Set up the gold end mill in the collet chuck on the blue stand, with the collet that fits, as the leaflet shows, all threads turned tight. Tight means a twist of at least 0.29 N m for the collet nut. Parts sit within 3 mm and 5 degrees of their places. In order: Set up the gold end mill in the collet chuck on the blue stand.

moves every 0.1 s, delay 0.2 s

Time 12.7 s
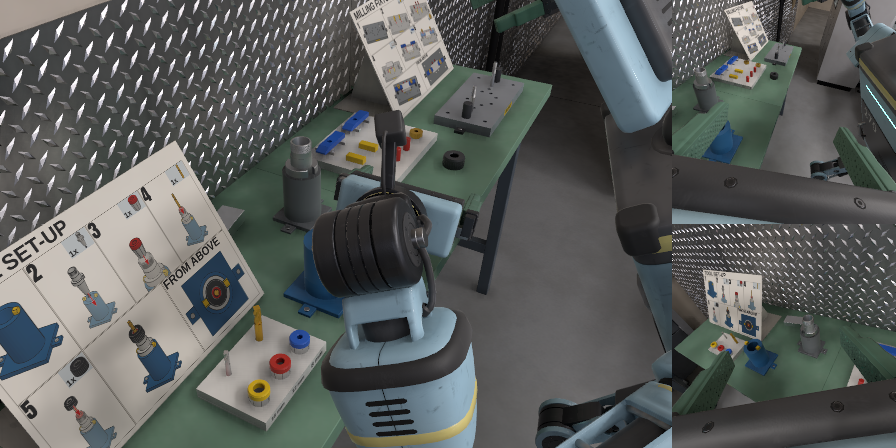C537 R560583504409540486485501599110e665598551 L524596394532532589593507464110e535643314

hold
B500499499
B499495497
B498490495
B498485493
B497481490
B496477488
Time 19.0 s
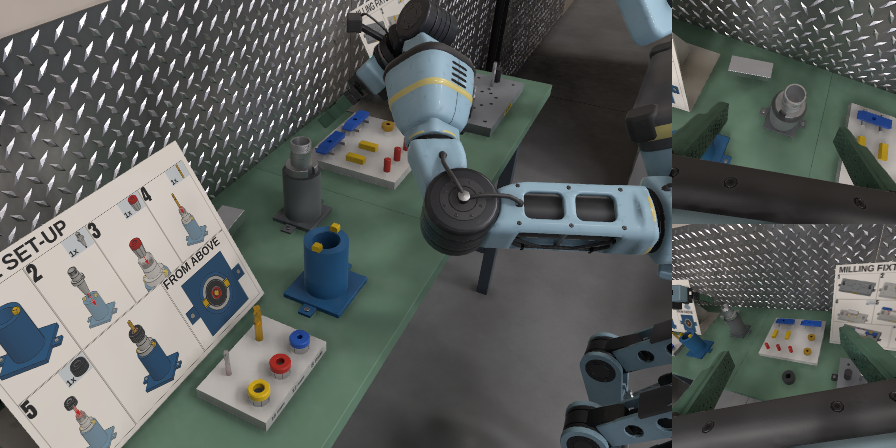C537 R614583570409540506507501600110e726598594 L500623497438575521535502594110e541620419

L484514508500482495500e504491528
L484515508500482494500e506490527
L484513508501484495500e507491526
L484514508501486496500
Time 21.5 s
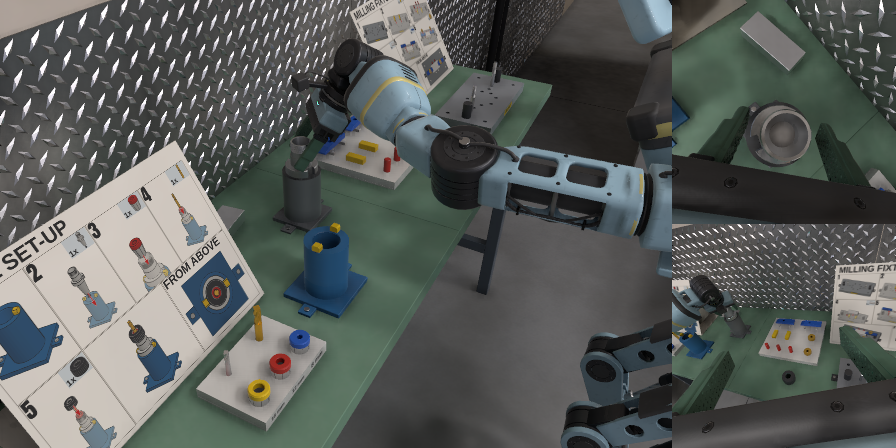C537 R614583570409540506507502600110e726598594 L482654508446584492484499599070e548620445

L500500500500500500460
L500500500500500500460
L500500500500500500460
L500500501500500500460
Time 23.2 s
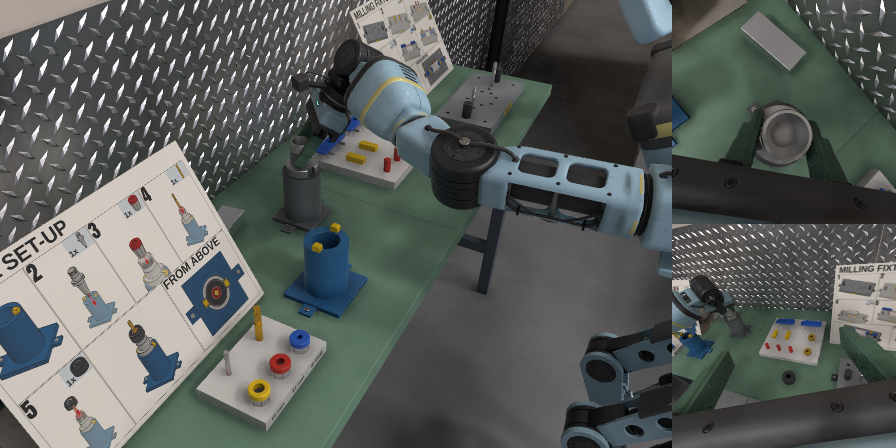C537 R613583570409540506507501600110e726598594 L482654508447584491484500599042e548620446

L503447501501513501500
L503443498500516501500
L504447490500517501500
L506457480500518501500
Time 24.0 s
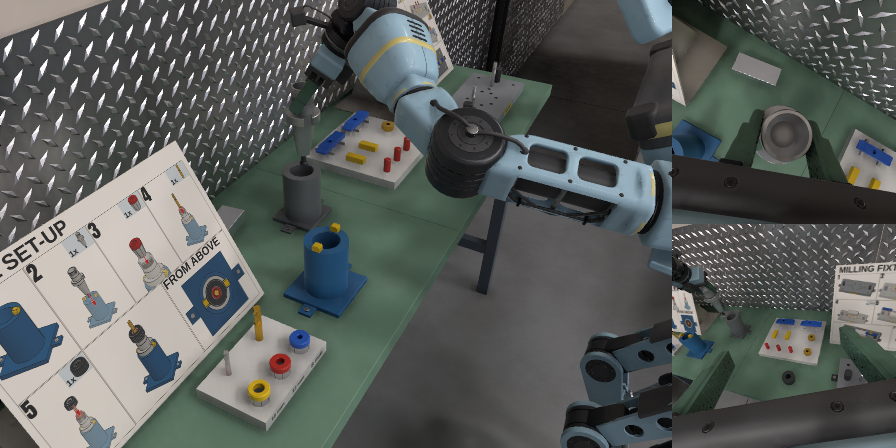C537 R613583571409540506507502600110e726598594 L484622501447584512523500597042e543607430

L511497459500519500500
L511497459501519500500
L511497458501519500500
L512498458500519500500
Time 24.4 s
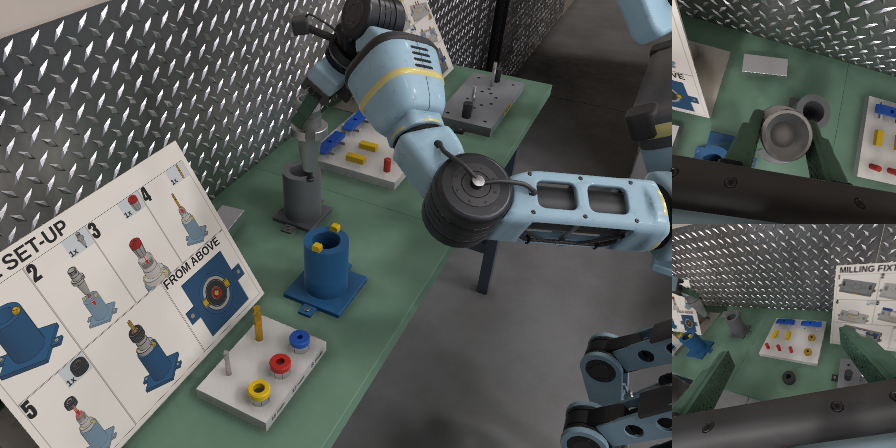C537 R613583570409540506507502600110e726598594 L488621484453584526549500587042e541612408

L512503457500518501500
L512510459500518501500
L510522467500517500500
L507530478500514500500
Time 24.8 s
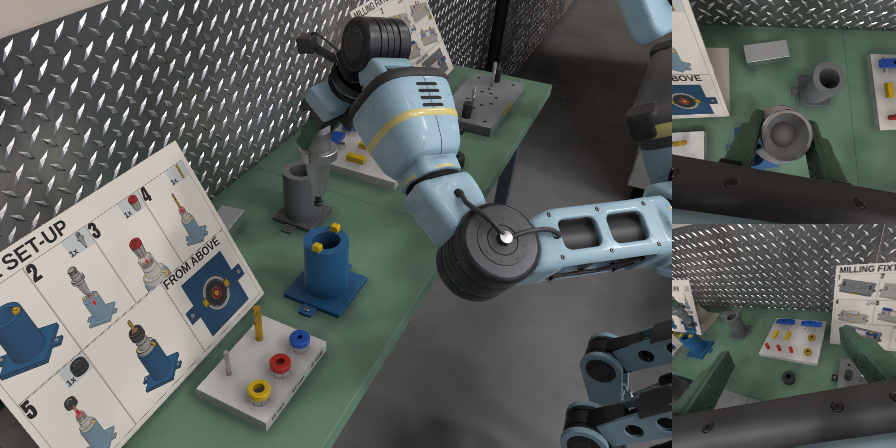C537 R613583570409540506507502600110e726598594 L492622466462584539571500570042e545616387

L504530489500511500500
L503524496500508500500
L502515499500505500500
L502508499500503500500
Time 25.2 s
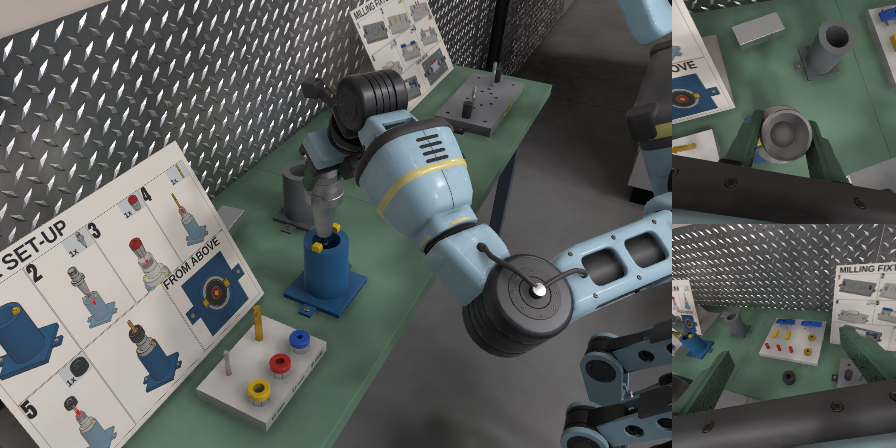C537 R613583570409540506507501600110e726598594 L495635456471584546585500553042e551623374

L502502499
hold
hold
hold
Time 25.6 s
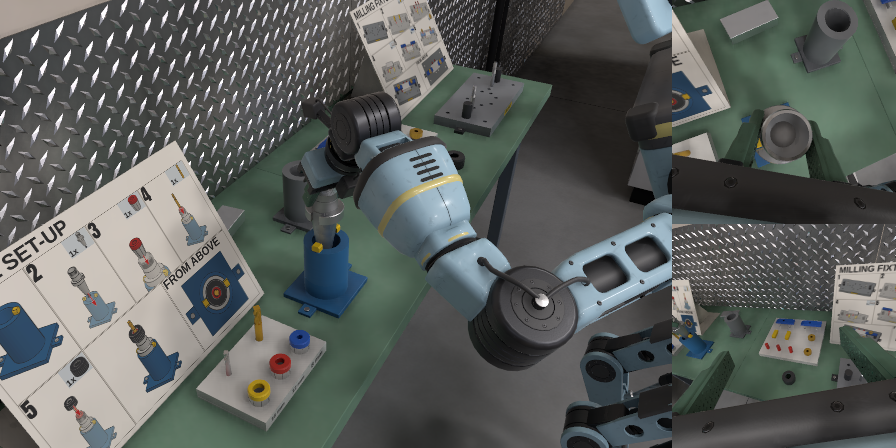C537 R613583570409540506507501600110e726598594 L495641456474584547587500549042e552625372

hold
hold
L501495499
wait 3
L503501499
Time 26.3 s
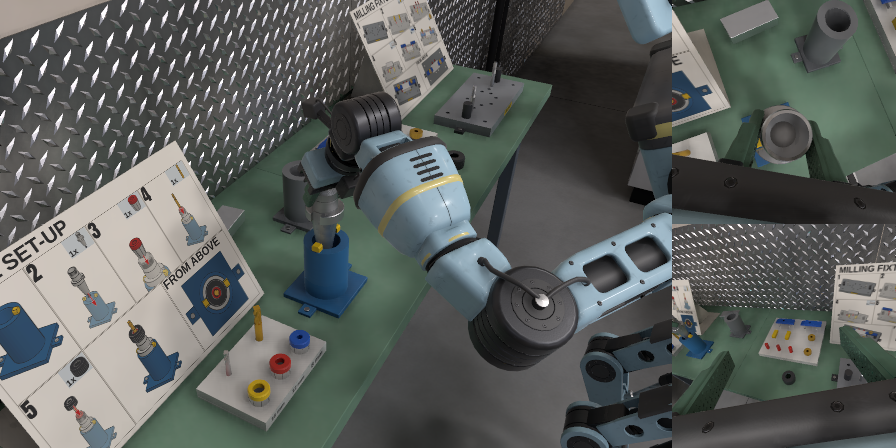C537 R613583570409540506507501600110e726598594 L495641456474584547587500549042e552625372

L504507499
L503514499
L502517499
L502516499
L501512499
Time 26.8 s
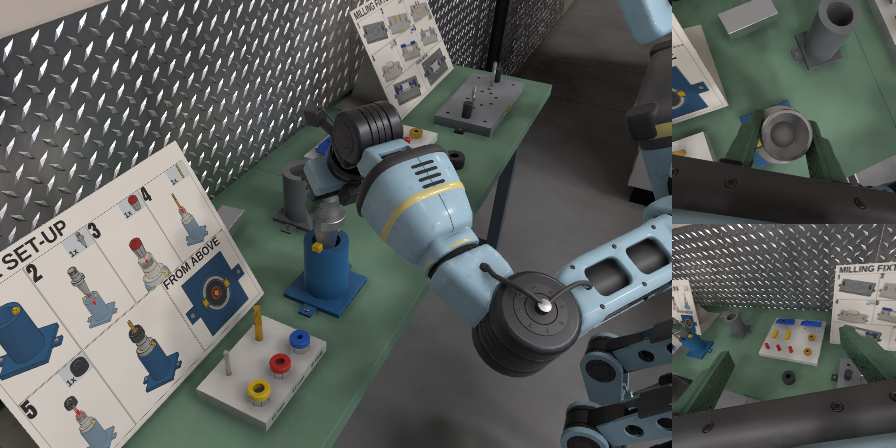C537 R613583570409540506507501600110e726598594 L496645455474584547587500549042e553627371

L501507499
L501503499
L501500499
L502500499
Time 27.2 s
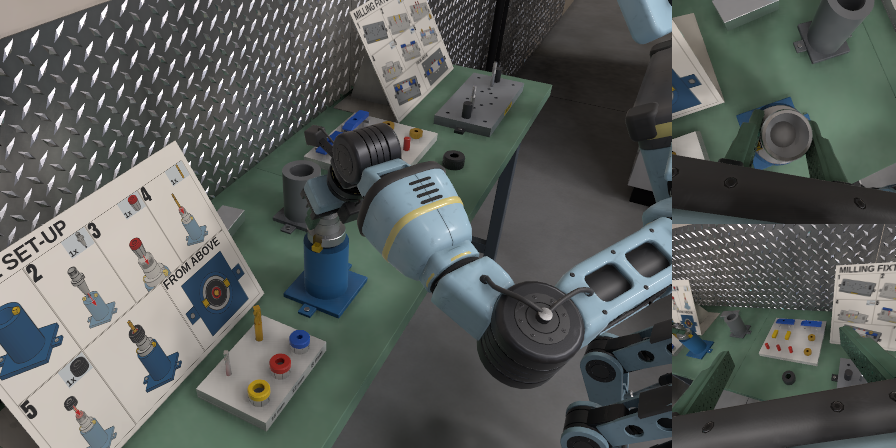C537 R613583570409540506507501600110e726598594 L496652455474584547587500549042e554629370

hold
L501500500500500500521
hold
hold
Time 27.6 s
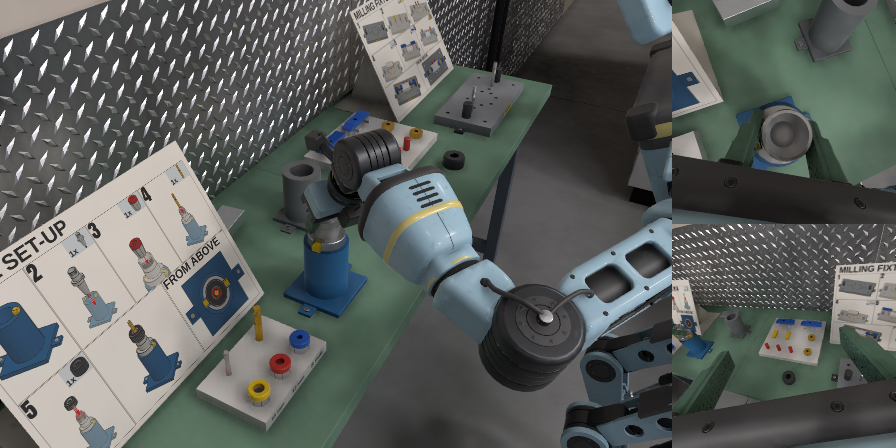C537 R613583570409540506507501600110e726598594 L496654455474584547587500549042e555629369

hold
hold
hold
hold
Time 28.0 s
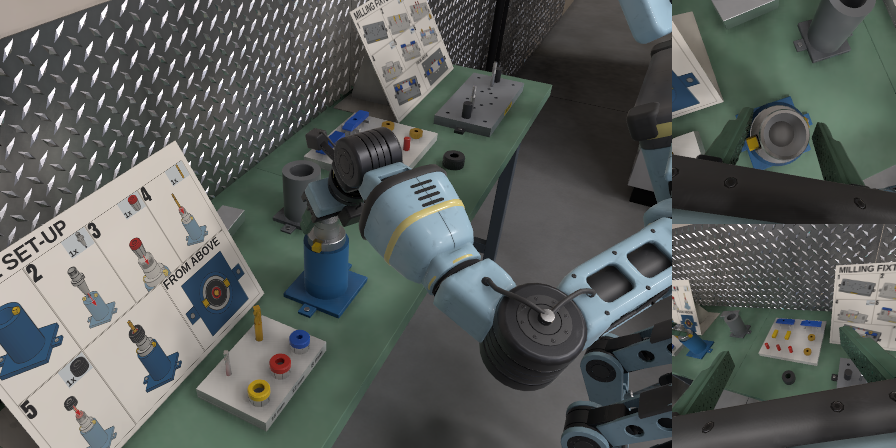C537 R614583570409540506507502600110e726598594 L496653455474584547587500549063e555629369

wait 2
L499501500
hold
L500501500
hold
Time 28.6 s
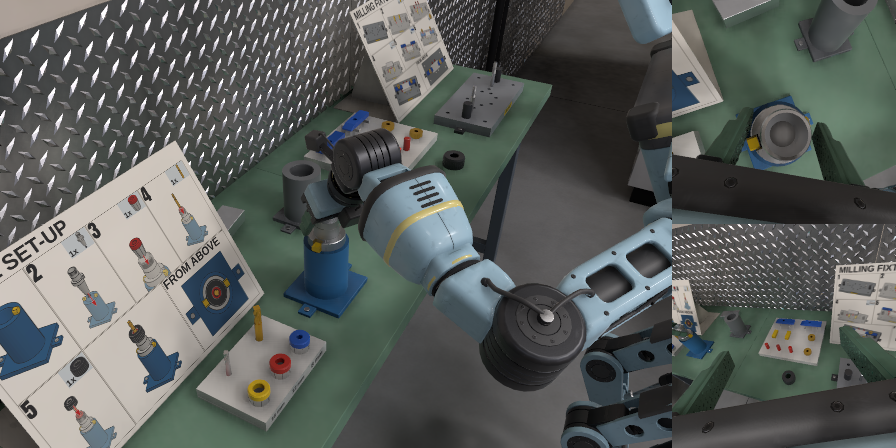C537 R614583570409540506507502600110e726598594 L496654455474584547587500549063e555629369

hold
hold
L500494500
L500487500
L500478500
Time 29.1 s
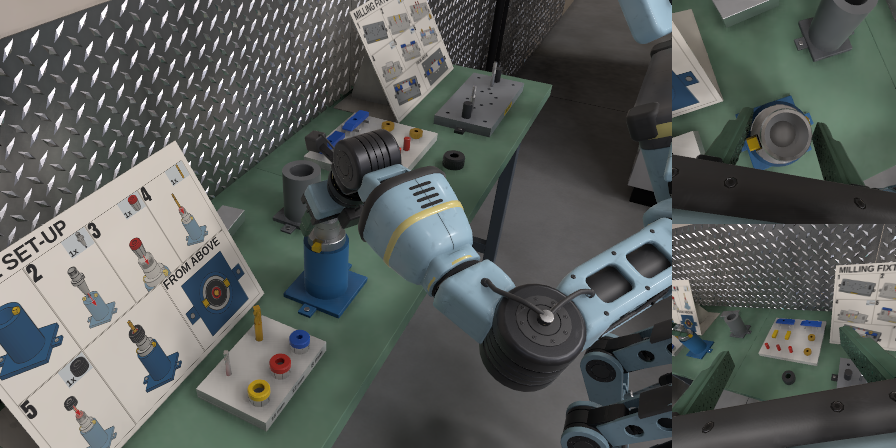C537 R614583570409540506507501600110e726598594 L496654455474584547587500549063e555629369

L499472498500498500500
L496467491500492500500
L494467483500485500500
L491478475500483500500
